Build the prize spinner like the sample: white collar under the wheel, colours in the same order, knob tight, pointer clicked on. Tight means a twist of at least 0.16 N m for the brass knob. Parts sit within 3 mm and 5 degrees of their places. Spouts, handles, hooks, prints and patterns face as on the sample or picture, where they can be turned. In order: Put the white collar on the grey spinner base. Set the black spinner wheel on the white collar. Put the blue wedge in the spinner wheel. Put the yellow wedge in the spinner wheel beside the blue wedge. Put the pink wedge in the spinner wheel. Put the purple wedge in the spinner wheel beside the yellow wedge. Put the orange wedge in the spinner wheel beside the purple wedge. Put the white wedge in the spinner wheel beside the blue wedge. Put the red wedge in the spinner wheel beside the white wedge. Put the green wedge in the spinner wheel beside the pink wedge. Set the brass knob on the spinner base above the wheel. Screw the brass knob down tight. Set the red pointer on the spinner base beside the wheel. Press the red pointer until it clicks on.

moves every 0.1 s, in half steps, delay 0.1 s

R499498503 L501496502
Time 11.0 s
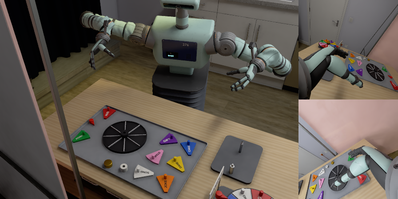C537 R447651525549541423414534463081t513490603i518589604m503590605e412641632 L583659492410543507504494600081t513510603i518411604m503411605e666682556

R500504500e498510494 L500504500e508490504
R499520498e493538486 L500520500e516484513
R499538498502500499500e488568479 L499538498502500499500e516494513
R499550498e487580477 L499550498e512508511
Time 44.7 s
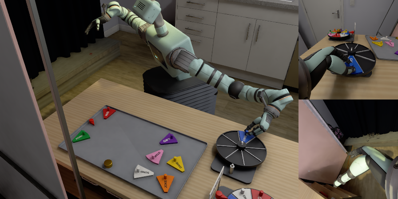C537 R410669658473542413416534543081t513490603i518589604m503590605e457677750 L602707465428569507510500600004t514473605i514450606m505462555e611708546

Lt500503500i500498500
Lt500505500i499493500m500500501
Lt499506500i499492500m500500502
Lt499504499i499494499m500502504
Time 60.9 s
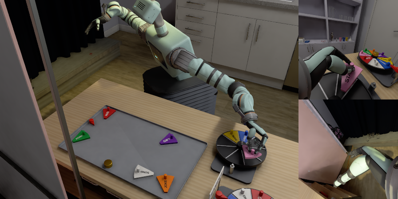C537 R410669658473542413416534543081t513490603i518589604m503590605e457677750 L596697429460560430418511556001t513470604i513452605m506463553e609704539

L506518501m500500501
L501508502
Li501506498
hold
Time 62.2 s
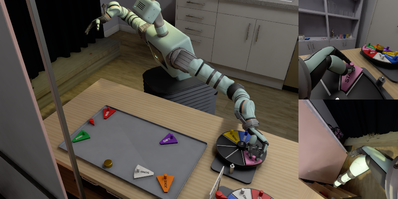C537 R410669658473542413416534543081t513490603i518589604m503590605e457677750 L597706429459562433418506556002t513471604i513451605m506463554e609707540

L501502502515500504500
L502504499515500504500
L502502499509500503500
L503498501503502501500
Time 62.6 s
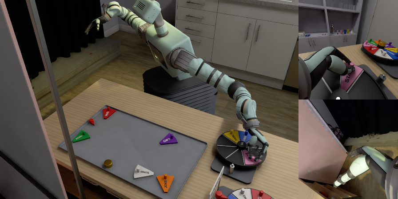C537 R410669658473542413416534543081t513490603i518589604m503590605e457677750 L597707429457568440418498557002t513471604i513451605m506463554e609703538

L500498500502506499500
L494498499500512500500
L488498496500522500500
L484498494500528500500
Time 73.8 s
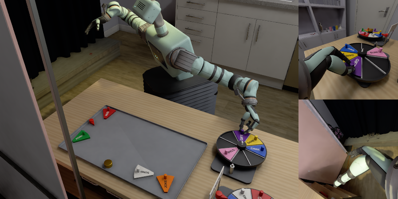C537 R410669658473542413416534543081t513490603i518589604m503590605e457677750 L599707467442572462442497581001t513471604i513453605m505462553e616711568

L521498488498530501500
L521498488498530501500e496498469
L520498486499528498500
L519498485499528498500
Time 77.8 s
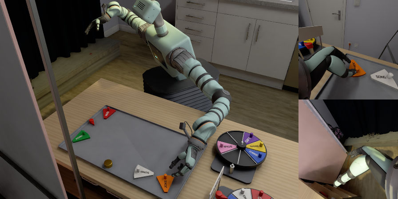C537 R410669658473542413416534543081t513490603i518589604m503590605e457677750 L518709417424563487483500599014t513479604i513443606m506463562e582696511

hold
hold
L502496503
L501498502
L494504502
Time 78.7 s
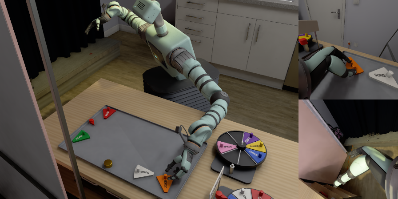C537 R410669658473542413416534543081t513490603i518589604m503590605e457677750 L514714417424563487483500599013t513479604i513443606m506463562e580698510

L491506501
Lt500496500i501506500
Lt500496500i501506500
Lt500496500i501506500
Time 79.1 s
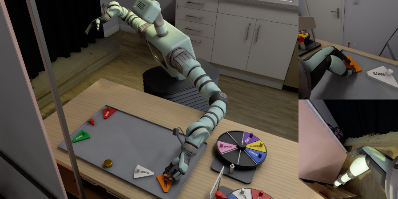C537 R410669658473542413416534543081t513490603i518589604m503590605e458677750 L513716417424563487483500599004t513474604i513450606m506463562e579698510

L501496502t500496500i501506500
Lt500497499i500504498
Lt500492497i501509496m500500498
Lt501487496i502513494m500500497
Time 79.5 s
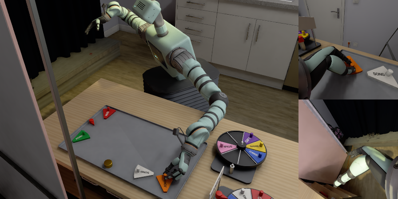C537 R410669658473542413416534543081t513490603i518589604m503590605e458677750 L513716417424563487483500599003t513473605i514452606m506463562e579698510

L501492502t501486495
L501476502i502513495m500500497
L503458505m500500497
L516440513
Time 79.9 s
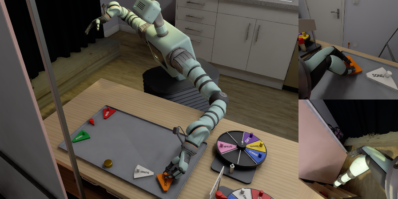C537 R410669658473542413416534543081t513490603i518589604m503590605e458677750 L513712417424563487483500599001t513472604i513453605m506463558e579696509

L531432525m500500497
L553442539503500501500
L573456550
L582466556504500502500m500500498
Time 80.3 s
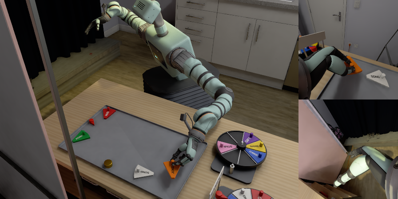C537 R410669658473542413416534543081t513490603i518589604m503590605e458677750 L524700424424563487482499598001t513472604i513453605m506463556e589694515

L587474560506500501500
L587478560506500501500
L587480560504500499500m500499498
L587484560506500498500
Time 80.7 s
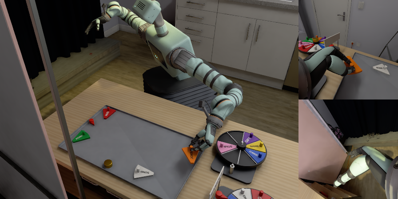C537 R410669658473542413416534543081t513490603i518589604m503590605e457677750 L543695437424563489482495598001t513472604i513453605m506463554e602696526

L588490561507500500500
L588494561506500501500
L589496560506500501500
L589496560
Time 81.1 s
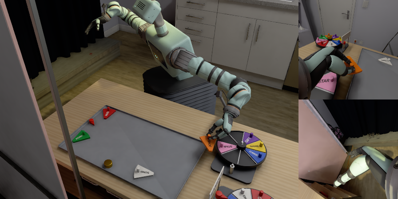C537 R410669658473542413416534543081t513490603i518589604m503590605e457677750 L562694450424564491481491598002t513472604i513453605m506462553e612697540

L587498560506500501500e526510560
L585500558507500500500
L583500557
L575502550504500499500
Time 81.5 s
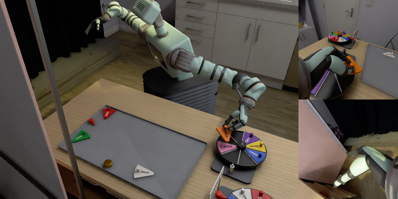C537 R409669658473542413416534543081t513490603i518589604m503590605e457678750 L580694462424564492480488597002t513472604i513453605m506462553e617698553

L565508543
L549518532
L532524522
L515524511e496524508
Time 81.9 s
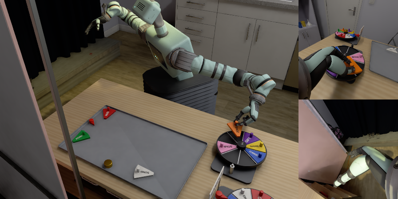C537 R410669658473542413416534543081t513490603i518589604m503590605e457678750 L591698469424565493480487597002t513472604i513453605m506462553e619700561

L505518504
L503510501
hold
hold
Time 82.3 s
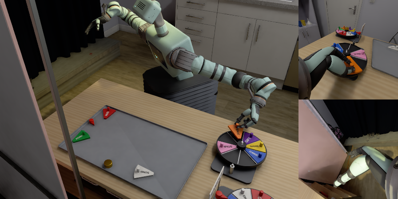C537 R410669658473542413416534543081t513490603i518589604m503590605e457677750 L592701470424565493480487597002t513472604i513453605m506462553e618703561

hold
L503506501502498499500
L503514498501498497500
L503514498501498497500
L502512499
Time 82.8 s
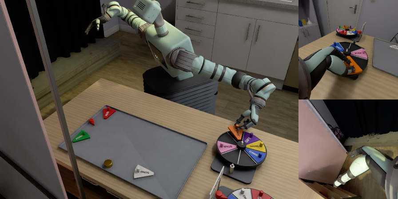C537 R410669658473542413416534543081t513490603i518589604m503590605e457677750 L592703469425566493479487597002t513472604i513453605m506462553e618704561

L502508499498500501500
L502506496496500501500
L501506494490500500500
L501506497486500500500t501491497i502511496
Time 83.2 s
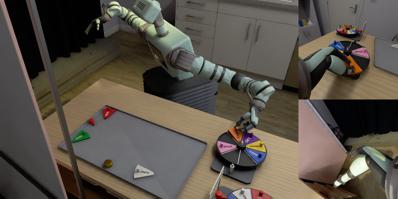C537 R410669658473542413416534543081t513490603i518589604m503590605e457677750 L592705468425566491479489597002t513472604i513453605m506462553e617707561

L501504502484500501500t501497499i501504499
L502504506486500500500t500501500i500499500
L501502504490500500500t500501500i500498500
L501498502t500502500
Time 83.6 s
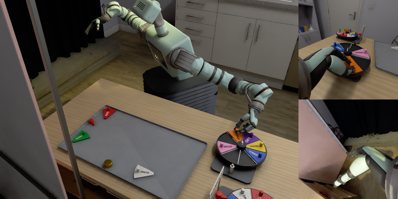C537 R410669658473542413416534543081t513490603i518589604m503590605e457677750 L592707468425564485479498598003t513473604i514452606m506462553e615712563

Lt500502500i499498500
Lt500506500i499493500m500500501
Lt500506500i499492500m500500503
Lt500504500m500500504
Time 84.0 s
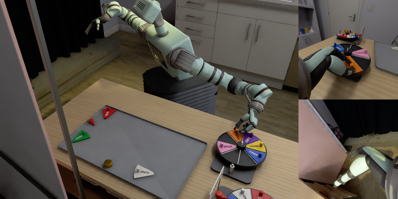C537 R410669658473542413416534543081t513490603i518589604m503590605e457677750 L592707468425564484479500598009t513477604i513447606m506462553e614713563

Lt500501500m500501507
L501494502
L506478501m499500503
L502462499m499500502
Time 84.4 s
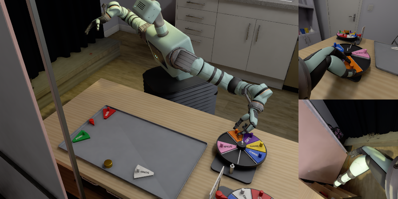C537 R410669658473542413416534543081t513490603i518589604m503590605e457677750 L592707468425564484479500598014t513479604i512442606m506463559e614713563

L477460487500502500500e505478479
L449466474500504500500e497484461
L424480463500508500500m500500502
L411490459501514497500
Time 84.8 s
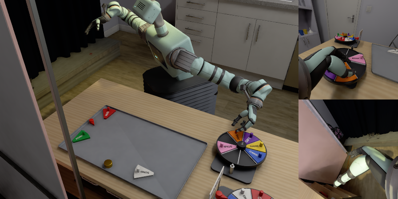C537 R410669658473542413416534543081t513490603i518589604m503590605e457677750 L584699464425564486481500598014t513479604i512442606m505463561e615708556

L409496458501516497500
L407496457499516498500e474494433
L407498457499518498500e465498427
L407498457501518497500
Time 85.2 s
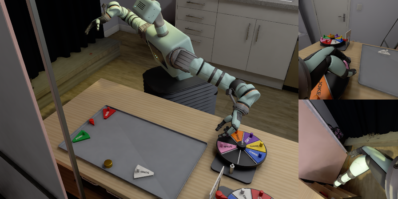C537 R410669658473542413416534543081t513490603i518589604m503590605e457677750 L563699455425566495494500600014t513479604i512442606m505463562e609705541

L409500455501516497500
L409502458499516498500
L409504458498516497500
L409506458498516497500
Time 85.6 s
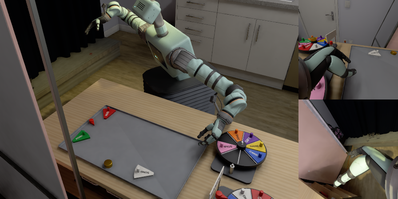C537 R410669658473542413416534543081t513490603i518589604m503590605e457678750 L543700445426567506507499600014t513479604i512442606m505463562e600702526

L407506457499516498500
L407506457499516498500e428488438
L409508458499518498500
L409508458499518498500
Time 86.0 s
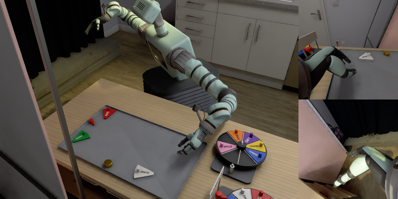C537 R410669658473542413416534543081t513490603i518589604m503590605e457678750 L522702436429569515521499598014t513479604i512442606m505463562e585698513

L410506457498516497500
L415506461498514497500
L424506467497510499500
L436510473497506499500
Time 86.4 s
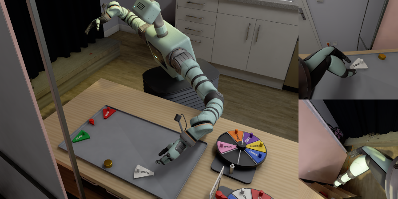C537 R410669658473542413416534543081t513490603i518589604m503590605e457678750 L504704428433570523532499595014t513479604i512442606m505463562e570693505

L452514482
L463516492
L477516499
L489514502
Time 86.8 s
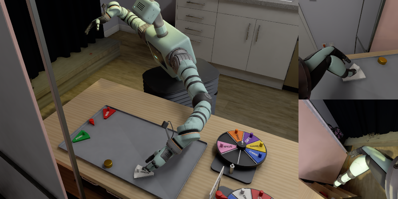C537 R410669658473542413416534543081t513490603i518589604m503590605e457678750 L492708423434571525535500594014t513479604i512442606m505463562e557693501

L497506502
L499500503
hold
L502496503
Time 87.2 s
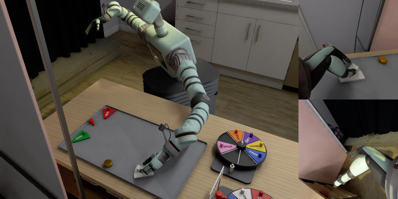C537 R410669658473542413416534543081t513490603i518589604m503590605e457678750 L491710423434571524534500594014t513479604i512442606m505463562e556694501

hold
hold
L501496504
L501494504
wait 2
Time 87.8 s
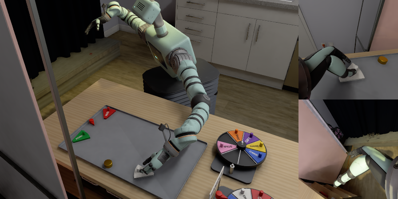C537 R410669658473542413416534543081t513490603i518589604m503590605e457678750 L491710423434571524534500594014t513479604i512442606m505463562e557694501

L501498504
L496504505
L490512507500502500500
L485516510
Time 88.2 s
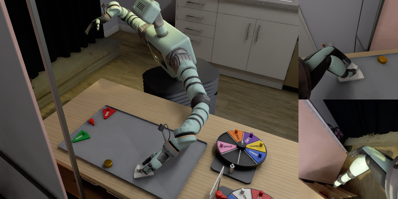C537 R410669658473542413416534543081t513490603i518589604m503590605e457678750 L490712424434571525535500594014t513479604i512442606m505463562e556695501

L485516510t500498501i500504500
L490510507t500496501i500506500
L493506505t500496500i500507500
L496502505t500494500i501507500
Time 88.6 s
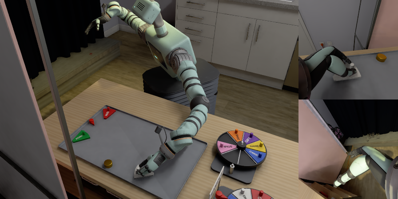C537 R410669658473542413416534543081t513490603i518589604m503590605e457678750 L487715425434571525535500594010t513477605i513446606m505463562e556697501

Lt500494500i501507500
Lt500495500i501507500
hold
Lt500494498i501507497m500500499
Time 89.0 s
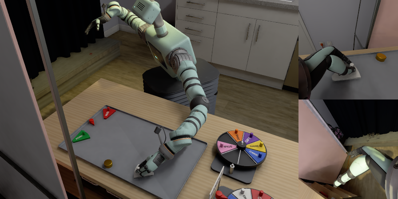C537 R410669658473542413416534543081t513490603i518589604m503590605e457678750 L487715425434571525535500594003t513473605i513451607m505463563e556697501

Lt501489496i502511495m500500497
Lt501485494i502514493
L501492502m500500497
L501476502t502485495i503514495m500500497
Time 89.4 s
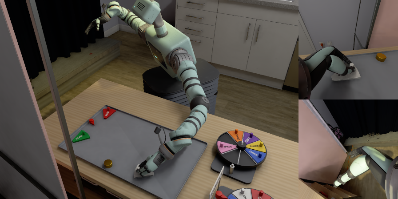C537 R410669658473542413416534543081t513490603i518589604m503590605e457678750 L487715425434571525535500594001t512472604i513453605m505463560e556697501

L505458504
L521442505498498501500m500500497
L539434505499494503500
L559448505501482502500
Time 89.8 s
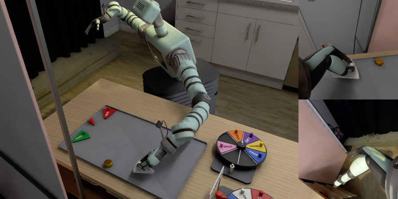C537 R410669658473542413416534543081t513490603i518589604m503590605e457678750 L491704425433570523533500594001t512471604i516452606m505463557e560692501

L572466506501470502500i500515494m500500498
L573478508499466503500
L569486509499466503500
L566488508499464503500t504486496m500500498
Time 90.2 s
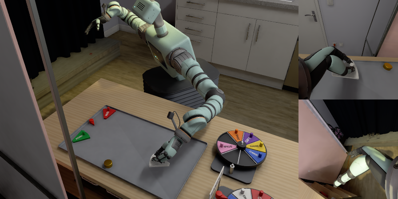C537 R410669658473542413416534543081t513490603i518589604m503590605e457678750 L506699425428569506509501600001t512471604i516453606m505463555e577690507

L566490508499464503500
L568490507499466503500
L568488507499466503500
L566488508499464503500
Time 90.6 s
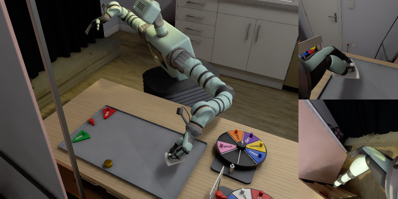C537 R410669658473542413416534543081t513490603i518589604m503590605e457678750 L521698426428568486482501598001t513471605i516452606m505463553e589692514

L565488507499464503500
L565490507499464503500
L565490507499464503500t505486495m500499499
L565490507499464503500
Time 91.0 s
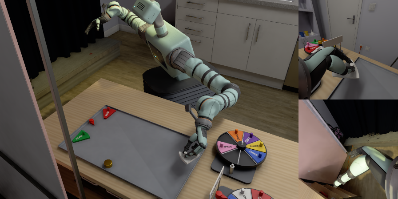C537 R410669658473542413416534543081t513490603i518589604m503590605e457678750 L536696426433566466455501590001t513471605i516452606m505463553e596693520

L565490507498464501500
L565492507498464501500
L564492505497464502500
L564494505498464501500
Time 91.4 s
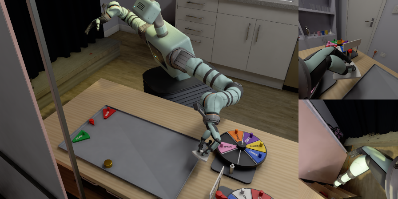C537 R410669658473542413416534543081t513490603i518589604m503590605e457678750 L550694427444564448433501574001t515471605i516452606m505462552e600694524

L565494507498464501500
L565496507498464501500
L564498505498464501500
L564498505497464499500
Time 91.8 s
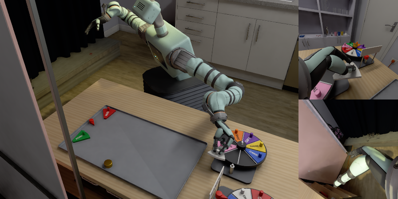C537 R410669658473542413416534543081t513490603i518589604m503590605e457678750 L563694427457563435417501556001t516471605i516452606m505462552e601695526

L563496503497464499500
L563498503497464499500
L561500504497466499500
L561502504498472501500
